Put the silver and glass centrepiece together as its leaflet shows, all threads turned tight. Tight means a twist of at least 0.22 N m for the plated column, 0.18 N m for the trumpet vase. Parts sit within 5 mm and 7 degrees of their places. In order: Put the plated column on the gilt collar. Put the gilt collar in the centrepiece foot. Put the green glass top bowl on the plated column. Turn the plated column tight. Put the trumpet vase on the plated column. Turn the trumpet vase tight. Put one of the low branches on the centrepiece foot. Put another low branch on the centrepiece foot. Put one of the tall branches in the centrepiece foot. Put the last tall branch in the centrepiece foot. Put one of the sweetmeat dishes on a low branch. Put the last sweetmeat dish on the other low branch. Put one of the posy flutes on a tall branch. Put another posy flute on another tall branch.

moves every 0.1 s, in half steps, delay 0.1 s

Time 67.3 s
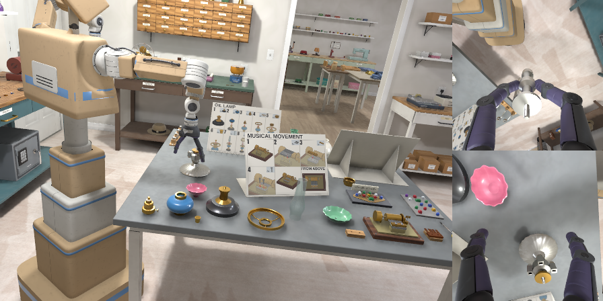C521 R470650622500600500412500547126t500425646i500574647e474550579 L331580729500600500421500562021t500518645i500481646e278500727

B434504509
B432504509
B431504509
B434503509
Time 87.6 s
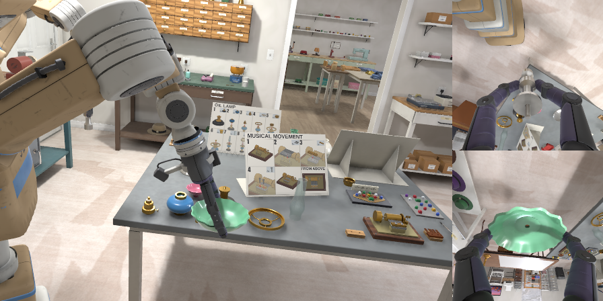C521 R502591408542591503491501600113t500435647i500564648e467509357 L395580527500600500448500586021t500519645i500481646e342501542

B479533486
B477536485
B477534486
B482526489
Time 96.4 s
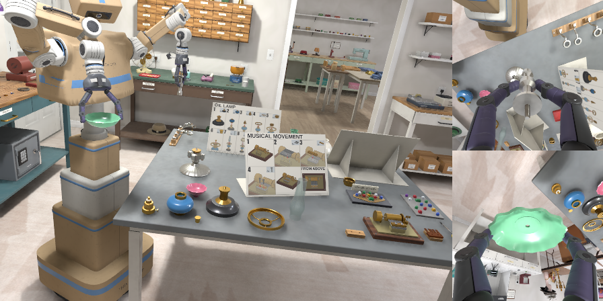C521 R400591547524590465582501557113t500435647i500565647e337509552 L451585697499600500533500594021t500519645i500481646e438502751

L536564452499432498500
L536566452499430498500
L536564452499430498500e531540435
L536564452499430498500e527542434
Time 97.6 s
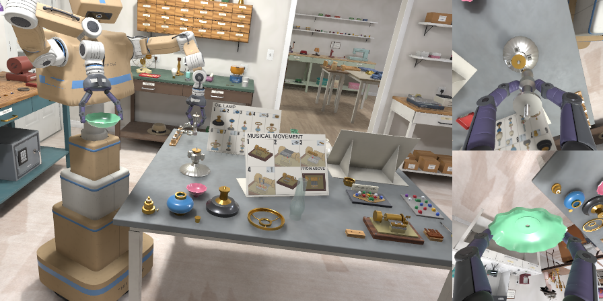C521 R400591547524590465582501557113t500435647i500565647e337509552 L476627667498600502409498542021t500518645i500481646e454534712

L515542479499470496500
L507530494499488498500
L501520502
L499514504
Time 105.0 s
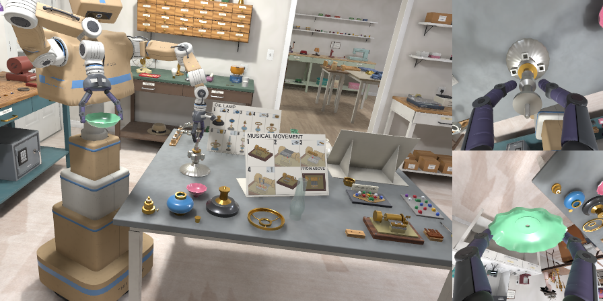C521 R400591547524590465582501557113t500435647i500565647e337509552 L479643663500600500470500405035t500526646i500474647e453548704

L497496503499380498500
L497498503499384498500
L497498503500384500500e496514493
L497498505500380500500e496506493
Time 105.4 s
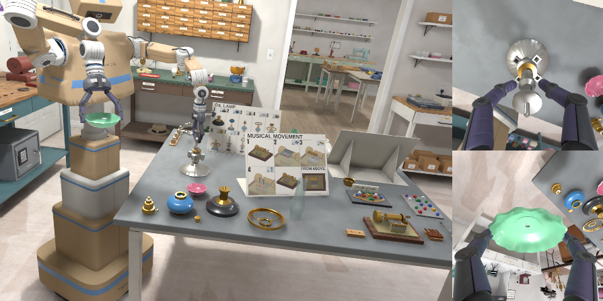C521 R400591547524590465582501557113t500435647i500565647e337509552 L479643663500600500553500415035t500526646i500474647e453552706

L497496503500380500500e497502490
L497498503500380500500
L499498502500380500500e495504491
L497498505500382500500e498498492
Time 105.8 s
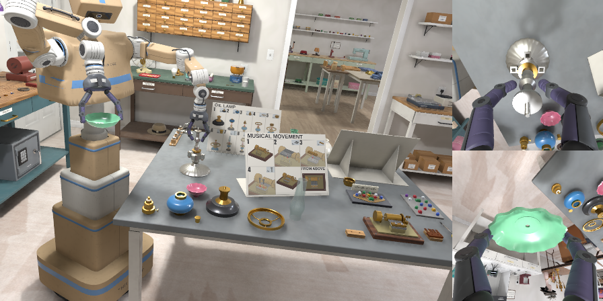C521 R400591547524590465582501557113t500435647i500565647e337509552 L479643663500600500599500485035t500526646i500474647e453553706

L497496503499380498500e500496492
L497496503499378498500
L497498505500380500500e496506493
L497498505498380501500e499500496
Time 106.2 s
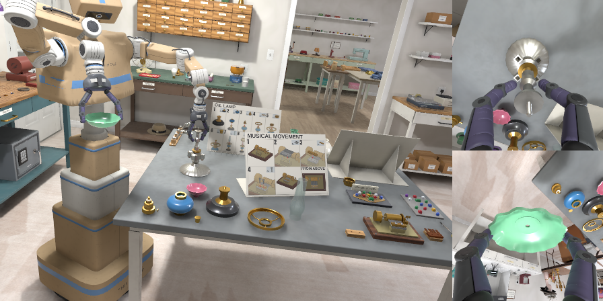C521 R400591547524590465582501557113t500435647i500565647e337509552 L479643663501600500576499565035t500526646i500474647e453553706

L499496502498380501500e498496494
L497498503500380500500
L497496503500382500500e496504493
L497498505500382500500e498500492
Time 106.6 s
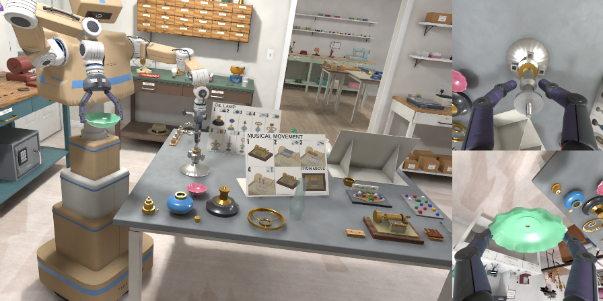C521 R400591547524590465582501557113t500435647i500565647e337509552 L479643663500600500499500600035t500526646i500474647e453553706

L499496504499382498500e498498494
L497498503500382500500e496500493
L497496503498382501500
L497498503499388498500
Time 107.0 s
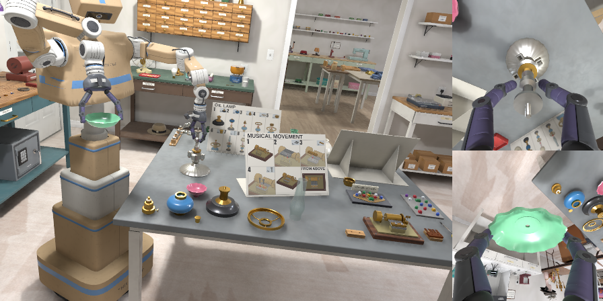C521 R400591547524590465582501557113t500435647i500565647e337509552 L479643663500600500424500565035t500526646i500474647e453553705

L497498505500428500500
L497498505500472500500
hold
L497498503500500500500
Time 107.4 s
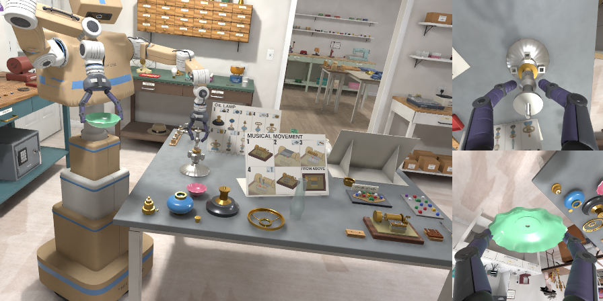C521 R400591547524590465582501557113t500435647i500565647e337509552 L479643663500600500404500527035t500526646i500474647e453555706

hold
hold
Lt500495500i500506500
L497496503500502500500t500496500i500503499
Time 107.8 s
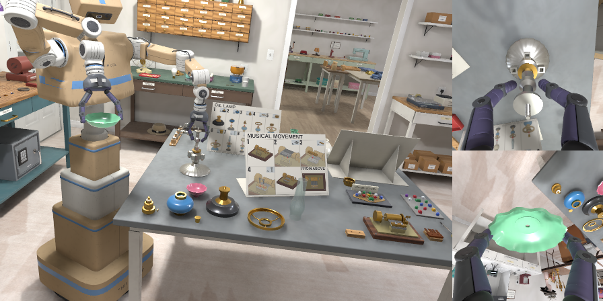C521 R400591547524590465582501557113t500435647i500565647e337509552 L479643663500600500404500527035t500526646i500474647e453555706

Lt500493498i500512496
Lt500497500i500505500
Lt500501501i500499501
L497498503500508500500t500490497i500514495e496492495
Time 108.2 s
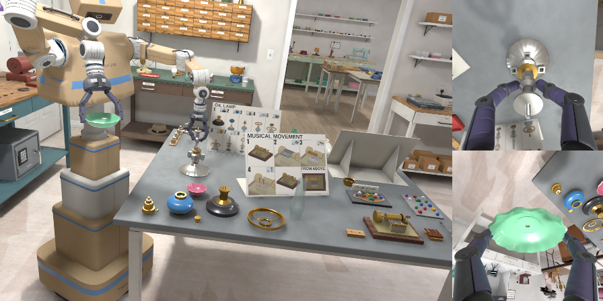C521 R400591547524590465582501557113t500435647i500565647e337509552 L479643663500600500404500528025t500521646i500480646e453555706

Re508498500 L497498503500546500500t500479491i500529486e498488494
L497496505500588500500t500474487i500536480
L497496505498608501500
L497496505500616500500t500474487i500536480
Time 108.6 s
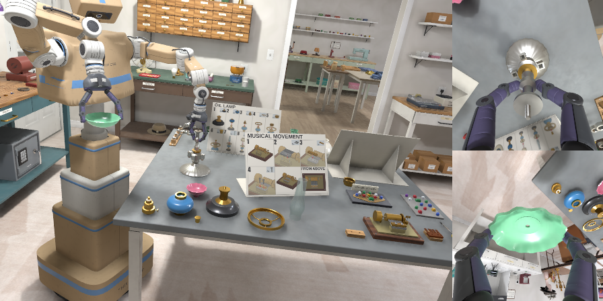C521 R400591547524590465582501557113t500435647i500565647e337509552 L479643663500600500424500565021t500519645i500481645e453553705

L499496504500616500500t500475488
L499496502500618500500e494474485
L499496502500618500500
L499496502500618500500e495488489
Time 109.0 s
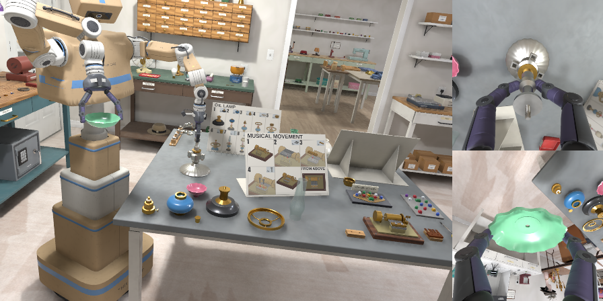C521 R400591547524590465582501557113t500435647i500565647e337509552 L479643663500600500497500600021t500519645i500482645e453549705

L499496502500618500500e498502494
L499496502500616500500
L498496501500616500500e500504492
L498496501500618500500e500510494
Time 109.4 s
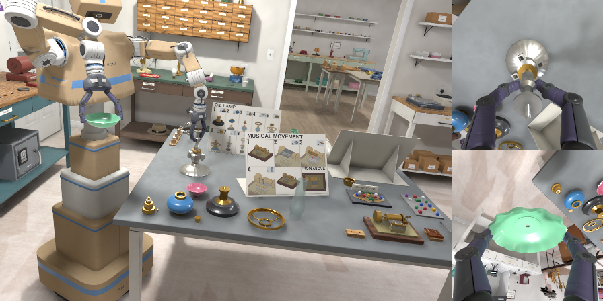C521 R400591547524590465582501557113t500435647i500565647e337509552 L479643663500600500573500569021t500519645i500481645e453546704

L498496501500616500500
L498496501500614500500e495498491
L498496501500618500500e500502492
L496496499500618500500e498508494
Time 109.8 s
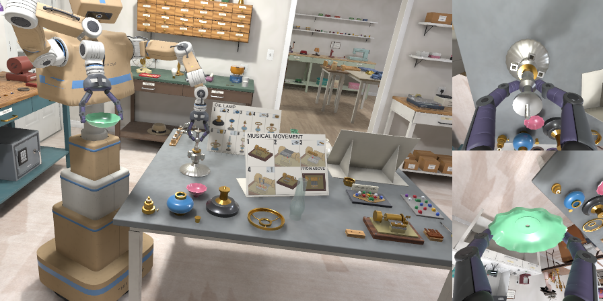C521 R400591547524590465582501557113t500435647i500565647e337509552 L479643663500600500600500491021t500519645i500481645e453546704

L496496499500616500500e500506494
Ri500486502 L496496499498616501500e499502496
L494496502498616501500e499502498
Re506500500 L494496502500616500500e498504494
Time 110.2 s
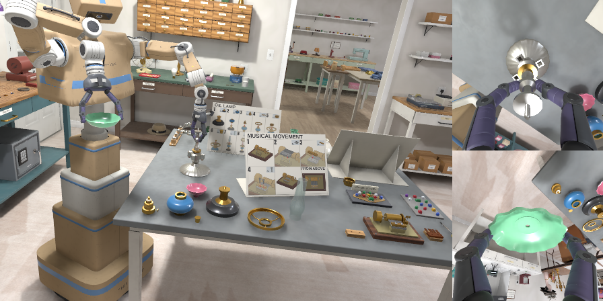C521 R400591547524590465582501557113t500435647i500565647e337509552 L480643663500600500560500420021t500519645i500481645e453547704

L494496502500618500500e498504494
L494496502500618500500e499508496
L494496502500616500500
L495496504500616500500e496502495
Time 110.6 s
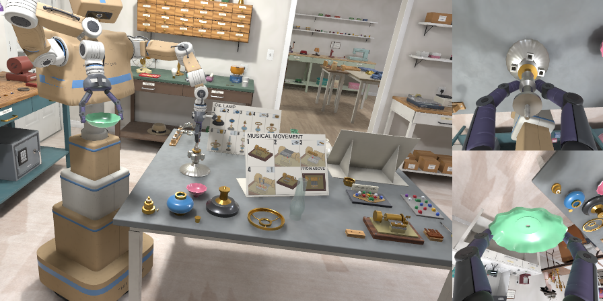C521 R400591547524590465582501557113t500436647i500565647e337509552 L480644663501600500481500402021t500519645i500481645e453547705

L495496504501618502500
L495496504501610502500
L495496504500568500500
L495496506500528500500
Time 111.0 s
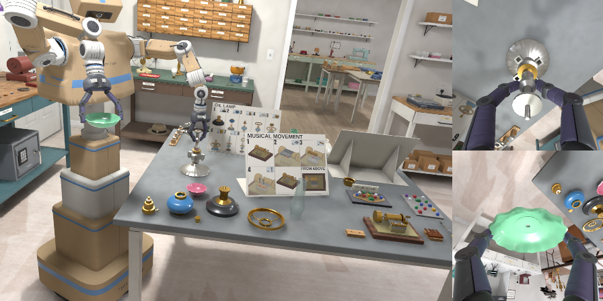C521 R400591547524590465582501557113t500436647i500565647e337509552 L479644663500600500416500445021t500519645i500481645e452545704

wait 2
Lt500481492i500529486
Lt500493498i500511497
Lt500501500i500499500
Lt500503500i500497500
Lt500503500i500497500
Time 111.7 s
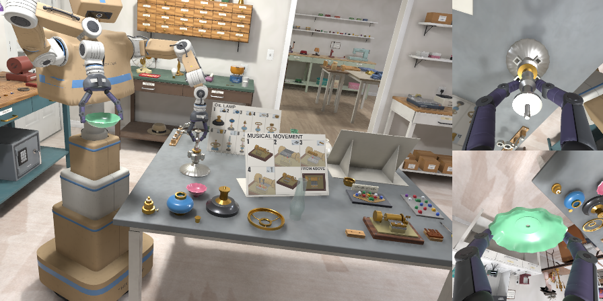C521 R400591547524590465582501557113t500436647i500565647e337509552 L479643663500600500414500450024t500520645i500480646e452544703

hold
hold
Lt500501500i500499500
L499498502500492500500t500502500i500498500
L499498502500452500500t500503500
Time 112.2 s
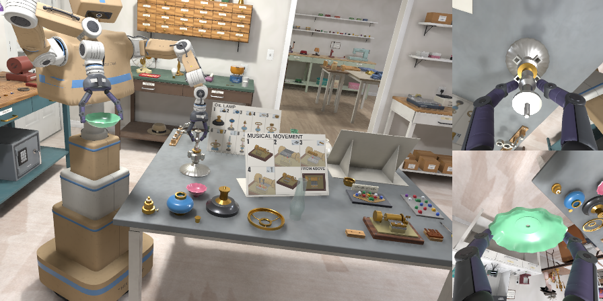C521 R400591547524590465582501557113t500436647i500565647e337509552 L479643663500600500414500449029t500523645i500477646e452544703

L497496503499410498500t500502501
L497498503499386498500i500499501
L497498503500384500500
L497498505500384500500
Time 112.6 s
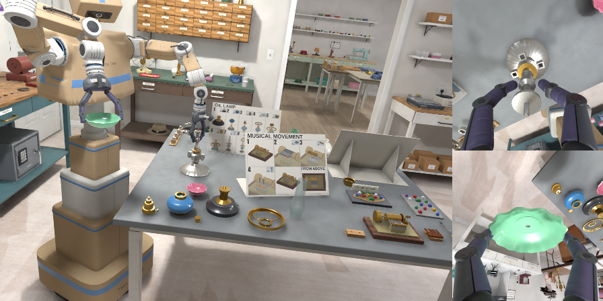C521 R400591547524590465582501557113t500436647i500565647e337509552 L479643663501600500452500412034t500526646i500475646e453547705

L499496502500382500500t500501500
L497498503500382500500
L497498503500384500500
L497498505499384498500e499508498
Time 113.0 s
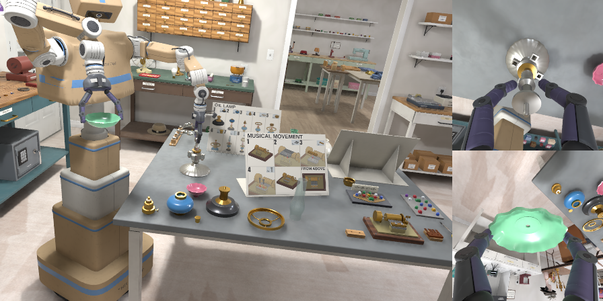C521 R400591547524590465582501557113t500436647i500565647e337509552 L479643663500600500534500406035t500526646i500475647e453552705

L497498503499384498500
L497496503500384500500e496502493
L497496503498382501500e498500494
L497496505500384500500e499498490
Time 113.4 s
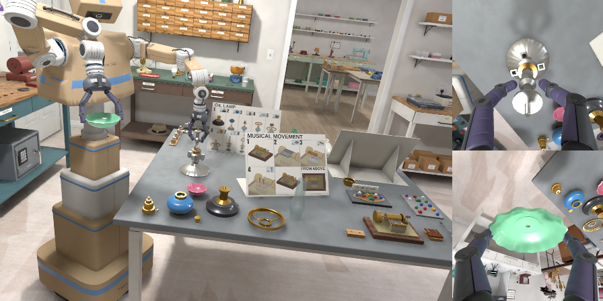C521 R400591547524590465582500557113t500436647i500565647e337509552 L479643663500600500593500463035t500527646i500475647e453553706

L497498505500380500500e497500490
L499498502500382500500
L499498502500384500500e493504492
L497498503500386500500e496498493
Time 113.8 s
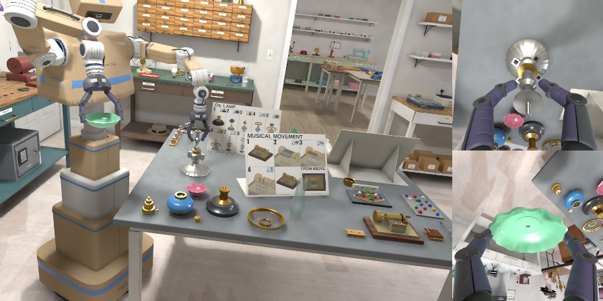C521 R400591547524590465582501557113t500436647i500565647e337509552 L479643663500600500589500546035t500527646i500475647e453553706

L497496503499386498500e498498494
L495498506500382500500
L497496505498384501500e499502496
L497500505500384500500e496498493
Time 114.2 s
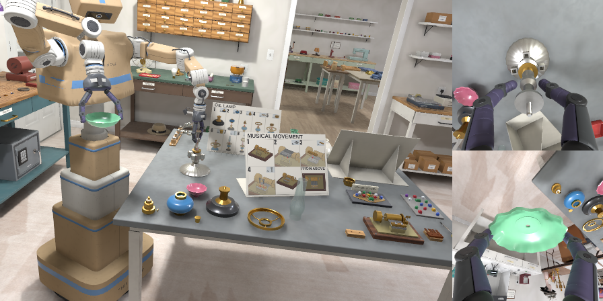C521 R400590547524590465582500557113t500436647i500565647e337509552 L479643663500600500525500597035t500527646i500475647e453553706

L499496502499386498500e498496492
L497496503500384500500e496502493
L497496503498382501500e499504496
L497498503500382500500e496504495
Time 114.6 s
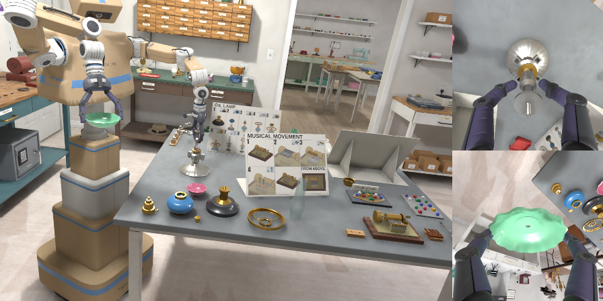C521 R400591547524590465582501557113t500436647i500565647e337509552 L479643663500600500445500583035t500527646i500475647e453553705

Re504502501 L497498503499390498500
L497498505499430498500
L499496504498472501500
hold
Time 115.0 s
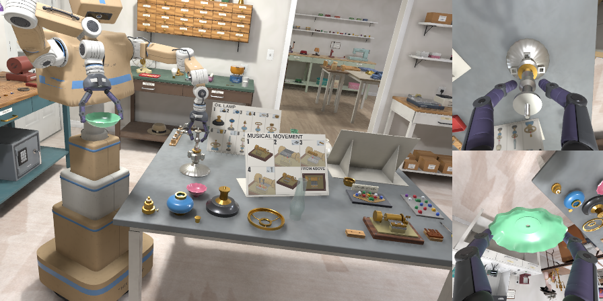C521 R400590547524590465582500557113t500436647i500565647e337509552 L479643662501600500404501527035t500527646i500475647e453553706

L499496502500500500500
hold
hold
Lt500494500i500507500
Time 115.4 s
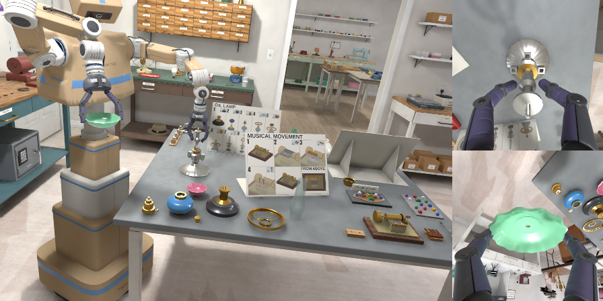C521 R400591547524590465582501557113t500436647i500565647e337509552 L479643663500600500403500524035t500527646i500475647e453553706

L497498503500502500500t500497499i500505499
Lt500488496i500518494
Lt500495500i500506500
Lt500499500i500503499
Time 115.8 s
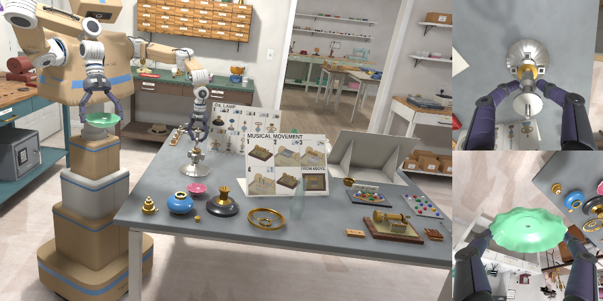C521 R400591547524590465582501557113t500436647i500565647e337509552 L479643663500600500403500525024t500521645i500480646e453553705

L497496505499508498500t500489497i500519493
L497498505500546500500t500479491i500533483
L497498505500588500500t500475488i500538478
L497498503500612500500
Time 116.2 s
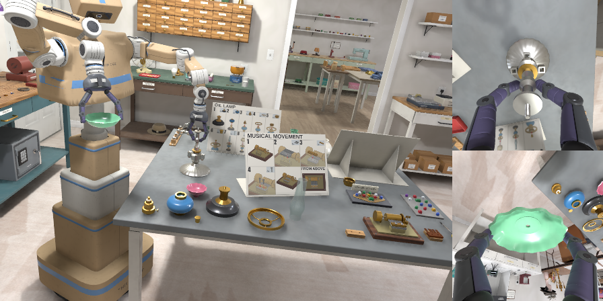C521 R400591547524590465582501557113t500436647i500565647e337509552 L479643663500600500407500538022t500520645i500481646e453553706

L497496505500618500500t500474487i500538478
Ri500484503 L497496505500616500500
L499498502500616500500t500475488
L499496502500618500500
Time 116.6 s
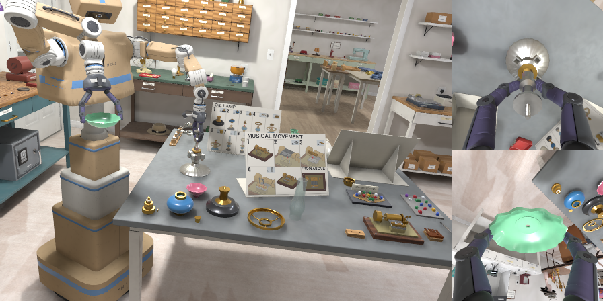C521 R400591547524590465582501557113t500436647i500565647e337509552 L479644663500600500464500593021t500519645i500482646e453549705

L499496502500618500500e495494491
L499496502500618500500
L499496502500618500500e496498493
L499496502500618500500e496506495
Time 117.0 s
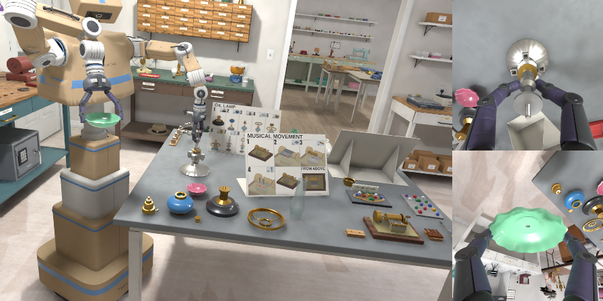C521 R400591547524590465582501557113t500436647i500565647e337509552 L479644663500600500547500588021t500519645i500482646e453547705

L498496501500618500500
L498496501500618500500e497502490
L498496501500620500500e498508492
L496498501500620500500e498508494
